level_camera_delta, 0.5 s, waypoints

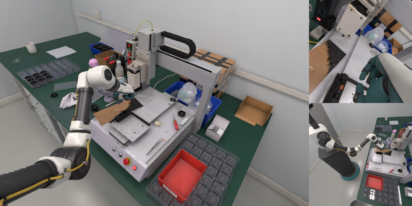R -121 535 626, 0 100 0, 69 -1 73, 1, tips 17 35 106, 18 59 108, 6 44 74, -10 40 66, -22 39 60. Camera 827, 3 65 76, 100 -5 0

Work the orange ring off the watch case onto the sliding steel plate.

R487570506499500500501t500500501i499500500m501500500r500500500l500500500
